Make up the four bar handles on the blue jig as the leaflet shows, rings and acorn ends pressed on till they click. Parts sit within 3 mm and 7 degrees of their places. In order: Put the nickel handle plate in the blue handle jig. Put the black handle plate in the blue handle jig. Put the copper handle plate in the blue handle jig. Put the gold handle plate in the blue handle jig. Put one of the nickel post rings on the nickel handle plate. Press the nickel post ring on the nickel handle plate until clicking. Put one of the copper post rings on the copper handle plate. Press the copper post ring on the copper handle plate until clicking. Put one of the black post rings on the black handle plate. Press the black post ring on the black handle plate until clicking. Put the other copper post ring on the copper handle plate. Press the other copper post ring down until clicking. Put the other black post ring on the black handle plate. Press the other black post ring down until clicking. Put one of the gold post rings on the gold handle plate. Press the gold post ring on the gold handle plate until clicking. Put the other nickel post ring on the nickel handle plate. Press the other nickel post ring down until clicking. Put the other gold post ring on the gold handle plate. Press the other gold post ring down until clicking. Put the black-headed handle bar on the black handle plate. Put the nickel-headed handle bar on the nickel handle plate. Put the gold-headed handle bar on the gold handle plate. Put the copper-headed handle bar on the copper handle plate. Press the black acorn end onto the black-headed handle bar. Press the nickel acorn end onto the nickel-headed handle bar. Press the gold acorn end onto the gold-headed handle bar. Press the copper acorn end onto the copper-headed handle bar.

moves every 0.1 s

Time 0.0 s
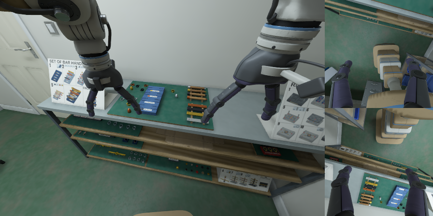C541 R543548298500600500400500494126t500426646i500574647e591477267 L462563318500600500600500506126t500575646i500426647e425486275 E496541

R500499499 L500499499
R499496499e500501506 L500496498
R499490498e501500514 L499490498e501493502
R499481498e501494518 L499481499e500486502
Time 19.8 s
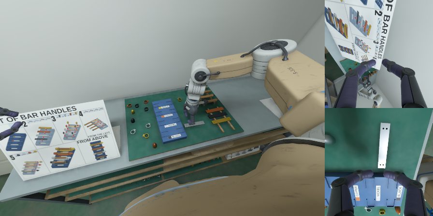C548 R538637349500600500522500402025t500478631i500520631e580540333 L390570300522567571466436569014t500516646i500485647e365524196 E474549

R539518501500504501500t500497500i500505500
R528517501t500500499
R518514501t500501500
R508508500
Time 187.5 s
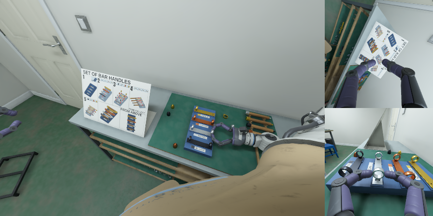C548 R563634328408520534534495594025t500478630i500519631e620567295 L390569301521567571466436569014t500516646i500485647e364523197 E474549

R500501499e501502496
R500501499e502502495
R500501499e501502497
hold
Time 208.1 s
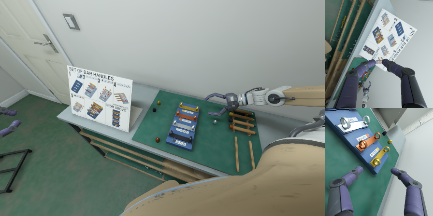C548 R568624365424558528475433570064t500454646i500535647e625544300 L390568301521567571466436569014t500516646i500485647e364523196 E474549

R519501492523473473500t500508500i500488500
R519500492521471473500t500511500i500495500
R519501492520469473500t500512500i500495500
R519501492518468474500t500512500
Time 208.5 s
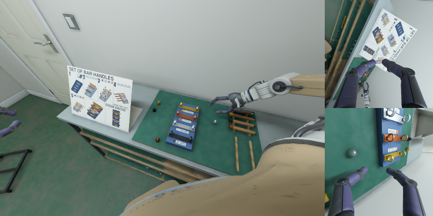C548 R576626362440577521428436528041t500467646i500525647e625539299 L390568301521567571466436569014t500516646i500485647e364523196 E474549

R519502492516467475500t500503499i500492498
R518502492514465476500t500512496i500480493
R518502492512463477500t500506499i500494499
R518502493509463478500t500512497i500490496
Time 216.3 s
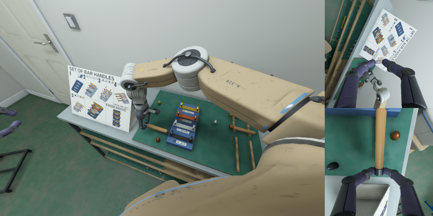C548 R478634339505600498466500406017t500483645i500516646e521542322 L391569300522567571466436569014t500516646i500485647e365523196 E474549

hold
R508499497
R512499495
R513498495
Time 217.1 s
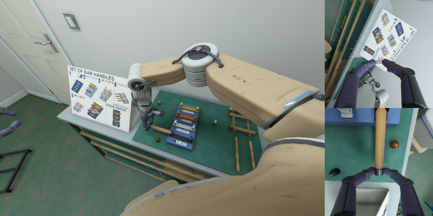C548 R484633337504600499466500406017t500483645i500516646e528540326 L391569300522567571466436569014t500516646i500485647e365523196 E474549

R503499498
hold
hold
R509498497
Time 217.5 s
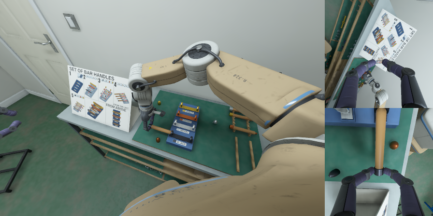C548 R484634337505600498466500406017t500483645i500516646e528540326 L391569300522567571466436569014t500516646i500485647e365523196 E474549

R516498494
R525499491
R532499489
R535499488e529494511
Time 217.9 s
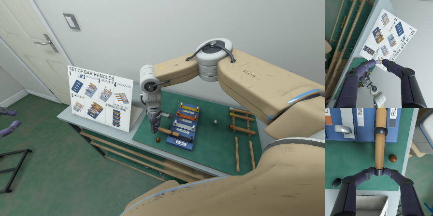C548 R495634333504600499466500406017t500483645i500516646e537539331 L391569300522567571466436569014t500516646i500485647e365523196 E474549

R534498487e528490508
R529498489e521492506
R523499491
R517499494
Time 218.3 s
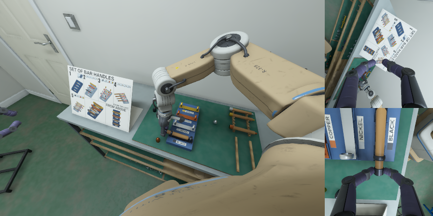C548 R505634329504600499466500406017t500483645i500516646e548537334 L390569300522567571466436569014t500516646i500485647e365524196 E474549

R513498496
R510498496
R507499497
R504499498
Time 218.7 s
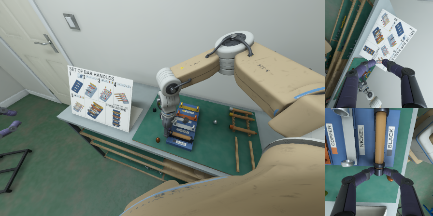C548 R509634328505600498466500406017t500483645i500516646e551536334 L390569300522567571466436569014t500516646i500485647e365524196 E474549

hold
hold
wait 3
R500499500
hold
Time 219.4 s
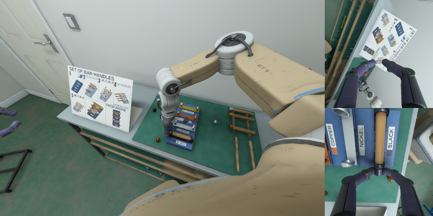C548 R508634328505600498466500406017t500483645i500516646e551537334 L390569300522567571466436569014t500516646i500485647e365523196 E474549

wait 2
Rt500516494i500477490
Rt500501500i500499500
Rt500498500i500502500
Rt500496500i500504500
Rt500496499
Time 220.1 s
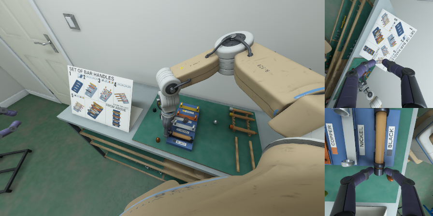C548 R508634328505600498466500406024t500479646i500520646e551537334 L390569300522567571466436569014t500516646i500485647e365523196 E474549

R501497499i500502500
R502492499t500498500i500502500
R502486500t500500501
R505478501t500500501
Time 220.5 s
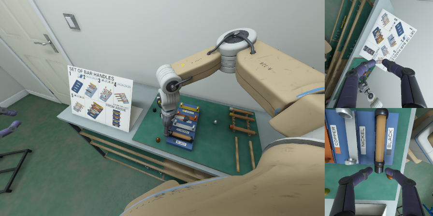C548 R509630328505600498466500406028t500477646i500522646e552535334 L390569300522567571466436569014t500516646i500485647e365523196 E474549

R510471503e510476500
R525472510500500501500t500499500e526472500
R541478518e540478499
R554488523
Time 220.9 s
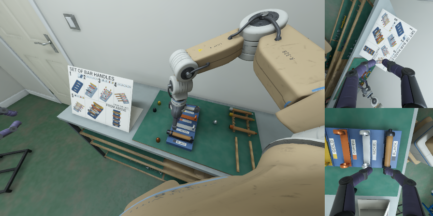C548 R521620334503600499466500406029t500476646i500522646e563525335 L391569301522567571466436569014t500516646i500485647e365523196 E474549

R559495526500500500500
R560498526
R560499526501501500500
R560499525
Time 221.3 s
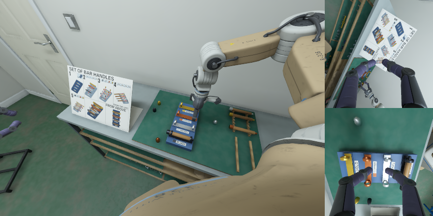C548 R545619345503600499466500406029t500476646i500522646e585525331 L390569300522567571466436569014t500516646i500485647e365524196 E474549

R561499526501500501500
R559499526
R559499526
R559498526
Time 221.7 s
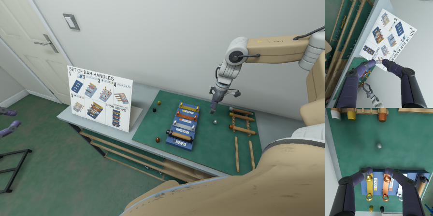C548 R569619356501600499466499406029t500476646i500522646e602528323 L390569301522567571466436569014t500516646i500485647e365524196 E474549

R559499525
R559499526501501500500
R558499526e501499499
R560501526501500500500e496504504
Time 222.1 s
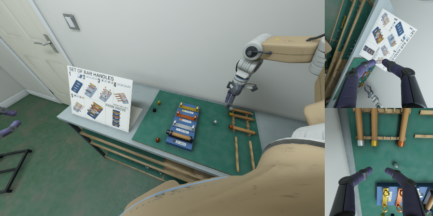C548 R594620367500600499465499406029t500476646i500522646e607529319 L390569301521567571466436569014t500516646i500485647e364524196 E474549

R556505526e488511512
R543519519e481521516
R527529513e478527516
R515531507e481527511
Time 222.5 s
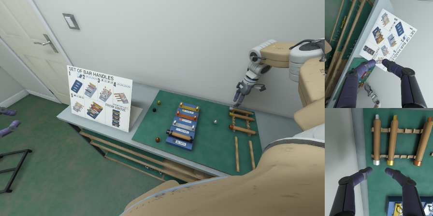C548 R611628374500600499465499406029t500476646i500522646e601537324 L390568301521567571466436569014t500516646i500485647e364523196 E474549

R505524503e486521507
R500513501e491513503
R499504500501500500500e496505501
R499499499e498501500
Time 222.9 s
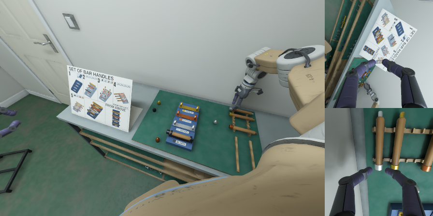C548 R612634375500600499465499406029t500476646i500522646e597542326 L390568300521567571466436569014t500516646i500485647e365523196 E474549

Re498501500
hold
hold
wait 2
R499498498
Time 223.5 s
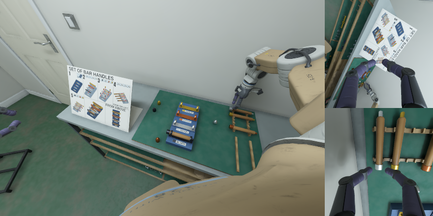C548 R611634375500600500465500406029t500476646i500522646e598542326 L390568301521567571466436569014t500516646i500485647e365523196 E474549

R498498497
hold
hold
hold
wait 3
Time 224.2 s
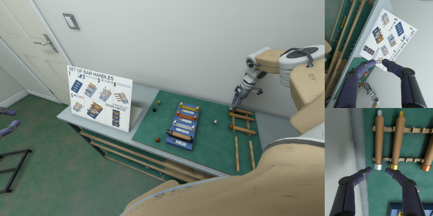C548 R611634375500600499465499406029t500476646i500522646e598542326 L390568301521567571466436569014t500516646i500485647e365523196 E474549

R499501499
R499504499501499500500
R499509499
R499512499
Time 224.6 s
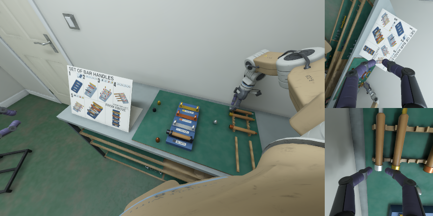C548 R611637375500600500466500406029t500476646i500522646e598543326 L390568301521567571466436569014t500516646i500485647e365523196 E474549

R499513499
R499511499t500505500i500496500
R500507498
R500503498t500505500i500496500
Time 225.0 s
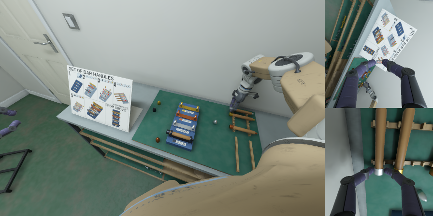C548 R611642375500600500466500406022t500480646i500519646e596547326 L390568300521567571466436569014t500516646i500485647e365523196 E474549

Rt500505500i500496500
R500499498t500501500i500499500
Rt500511495i500483493
Rt500522489i500467483
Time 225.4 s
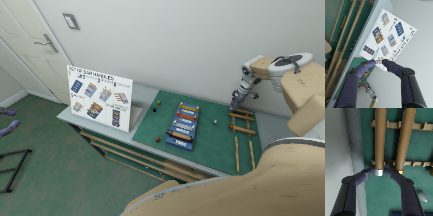C548 R611642375500600500466500406018t500483646i500518646e596547326 L390568301521567571466436569014t500516646i500485647e365523196 E474549

Rt500530483i500458473
Rt500529484i500459474
Ri500459474
R499495498
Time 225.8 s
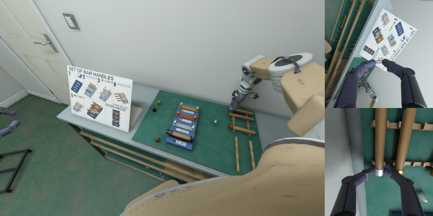C548 R611642375500600500466500406017t500484645i500517646e596547326 L390568300521567571466436569014t500516646i500485647e365523196 E474549

R499491498
R500485499
R500479498
R498472498
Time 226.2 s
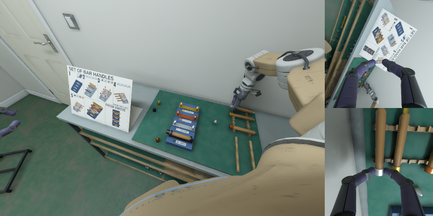C548 R611635375500600500466500406017t500484645i500517646e598544326 L390568300521567571466436569014t500516646i500485647e365523196 E474549

R494465497
R487457496499500500500
R477454495498500501500
R460464493
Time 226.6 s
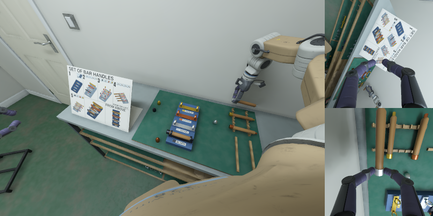C548 R604619374499600500466500406017t500484645i500517646e602534323 L390568301521567571466436569014t500516646i500485647e364523196 E474549

R445479490
R437491489498500500500e490490506
R436497489e481492511
R436499489498500501500e474493514
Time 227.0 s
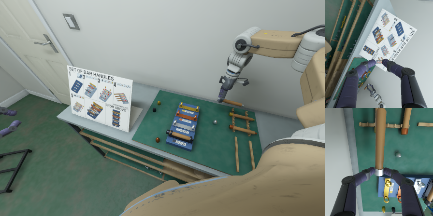C548 R579616370500600498466498406017t500484645i500517646e600530324 L390569301521567571466436569014t500516646i500485647e365523196 E474549

R436499489498500501500e470494515
R435499489498500500500
R435499489e458495516
R435498489e456494514
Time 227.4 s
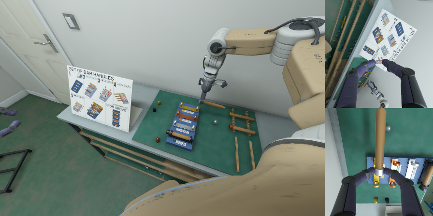C548 R555616367500600497466497406017t500484645i500517646e587527330 L390568300521567571466436569014t500516646i500485647e365523196 E474549

R437498489499500500500
R437499489
R436499489500499499500
R436499489e438497501
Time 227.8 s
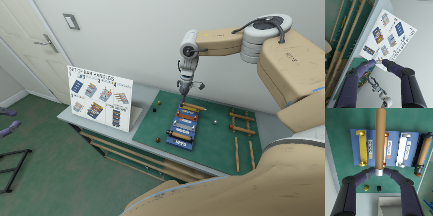C548 R525617362502600496467497406017t500484645i500517646e567527334 L390569300521567571466436569014t500516646i500485647e365523196 E474549

R437498490501500499500e436497496
R438497490501500499500e436501491
R437499489501500499500
R438506490501500499500
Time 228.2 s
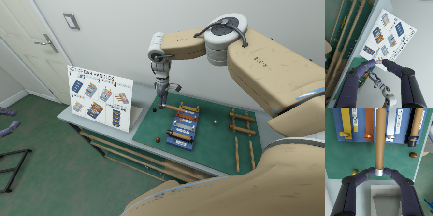C548 R498617359504600497466498406017t500484645i500517646e540527331 L390569300521567571466436569014t500516646i500485647e365523196 E474549

R443513490501500499500
R459525492502500499500
R477533495
R495532497
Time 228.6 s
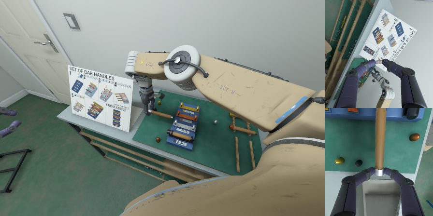C548 R483628356505600497466499406017t500484645i500517646e517540319 L391569300522567571466436569014t500516646i500485647e366523196 E474549

R504525497
R506513498
hold
R503499498
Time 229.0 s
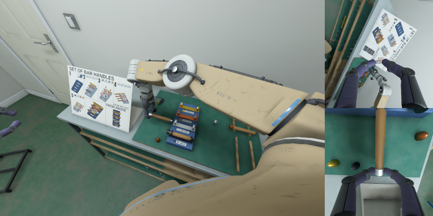C548 R483633356505600498466500406017t500484645i500517646e516545317 L391569300521567571466436569014t500516646i500485647e365523196 E474549

hold
R505499497
R510499496
R515499495
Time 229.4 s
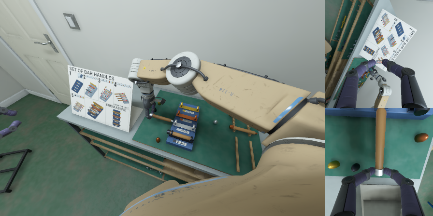C548 R485633356505600498466500406017t500484645i500517646e518544319 L391569300522567571466436569014t500516646i500485647e366523196 E474549

R516499494
R514498494
R511498495
R508498495
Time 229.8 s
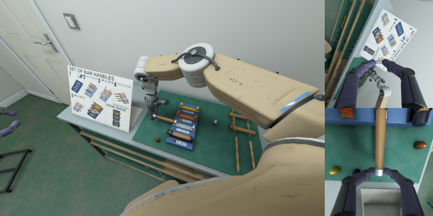C548 R490634354505600499466500406017t500484645i500517646e526541325 L391569300522567571466436569014t500516646i500485647e365523196 E474549

R506498497
R504498498
hold
hold
R502499498500500499500
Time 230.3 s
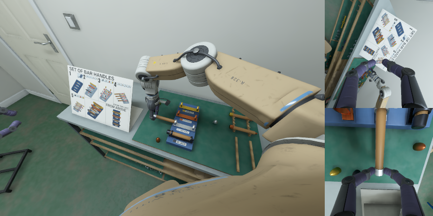C548 R490633354505600498466500406017t500484645i500517646e527541326 L391569300522567571466436569014t500516646i500485647e365523196 E474549

R503499498
R509498496
R517498494
R526499491
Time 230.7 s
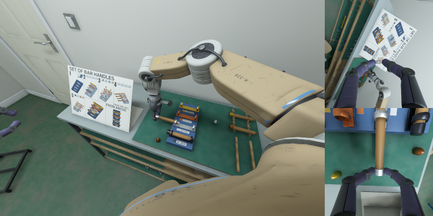C548 R495634352506600499466501406017t500484645i500517646e531540328 L391569300522567571466436569014t500516646i500485647e366523196 E474549

R532498488
R534498487
R534498487
R529499489
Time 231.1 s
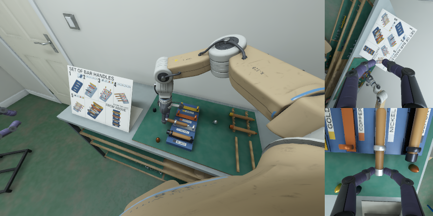C548 R506633348506600499466501406017t500484645i500517646e547538333 L390569300522567571466436569014t500516646i500485647e365523196 E474549

R524499491t500528485i500458473
R517499493
R513498495
R510498496
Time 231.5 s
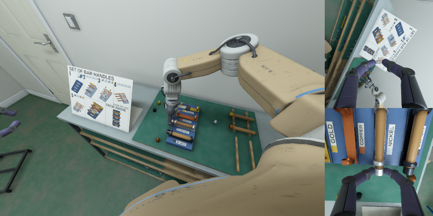C548 R514633345506600499466501406016t500484645i500517646e555538335 L390569300522567571466436569014t500516646i500485647e365523196 E474549

R507499497
hold
R502499499
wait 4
R503499500
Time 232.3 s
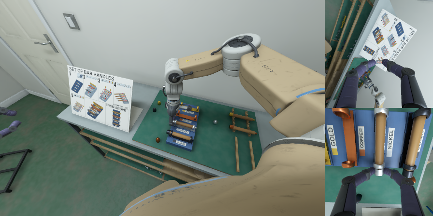C548 R515633345506600498466500406016t500484645i500517646e557538335 L390569300522567571466436569014t500516646i500485647e365523196 E474549

hold
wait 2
Rt500516493i500474488
Rt500502499i500497499
Rt500498500i500502500
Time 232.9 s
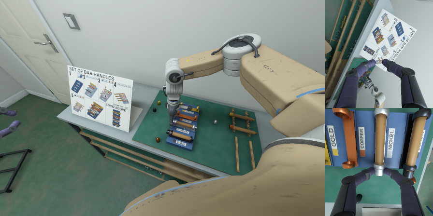C548 R515633345506600498466500406018t500483645i500518646e557538335 L390569300522567571466436569014t500516646i500485647e365523196 E474549

Rt500496500i500503500
R502498499t500496500i500503500
R502497499
R501492500
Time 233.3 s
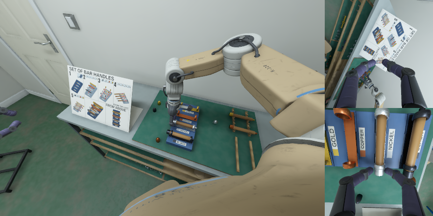C548 R516633345506600498466500406026t500478645i500521646e557538335 L390569300522567571466436569014t500516646i500485647e365523196 E474549

R502487500
R507479500t500499501i500501500e505480501
R516475502500500501500e513474499
R534479506t500499501e532481499
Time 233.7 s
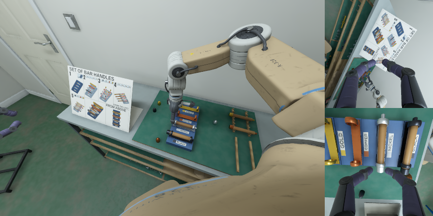C548 R518626345505600499466501406028t500477646i500522646e561531335 L390569300522567571466436569014t500516646i500485647e365524196 E474549

R552489509500500501500e548493497
R564496512500500501500e556498493
R565498512500500501500e553498489
R565500511
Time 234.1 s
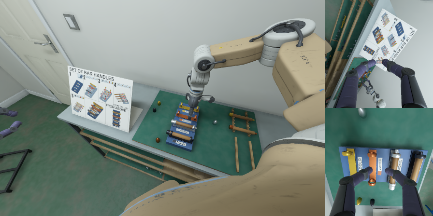C548 R539624349504600499466500406029t500477646i500523646e583529332 L390569300522567571466436569014t500516646i500485647e365524196 E474549

R565499512501500501500
R566499512
R567498512
R566498512500500500500
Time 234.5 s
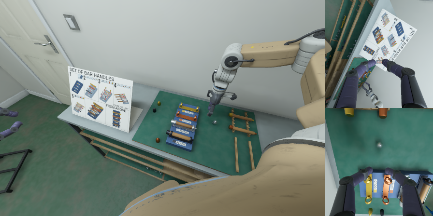C548 R568624356502600499466500406029t500477646i500523646e602531323 L390570301522567571466436569014t500516646i500485647e365524196 E474549

R566499512
R564499512501500500500
R562501512501500501500
R554510510
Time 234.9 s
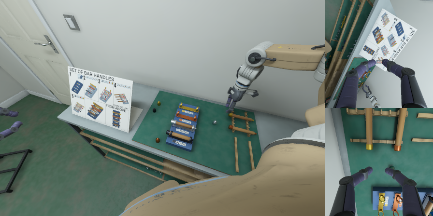C548 R595625361500600499466499406029t500477646i500523646e612533315 L390570301521567571466436569014t500516646i500485647e364524196 E474549

R543519508501500500500
R525522504e497513503
R512521502e495512503
R503513500e497509504
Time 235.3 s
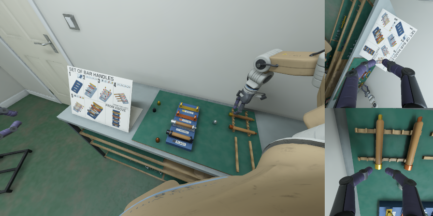C548 R608633363499600499466499406029t500477646i500523646e612537316 L390569301521567571466436570014t500516646i500485647e364524196 E474549

hold
hold
hold
R499498499
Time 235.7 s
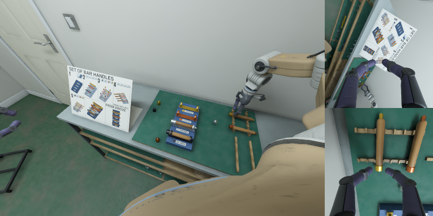C548 R608634363500600500466500406029t500477646i500523646e612538316 L390568301521567571466436569014t500516646i500485647e364523196 E474549

hold
R498498499
R498498499
R498498499
hold
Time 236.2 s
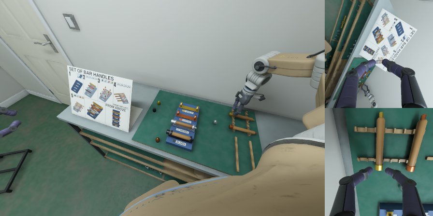C548 R608634364500600500466500406029t500477646i500523646e612538316 L390568301521567571466436569014t500516646i500485647e364523196 E474549

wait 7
R500498498
hold
hold
hold
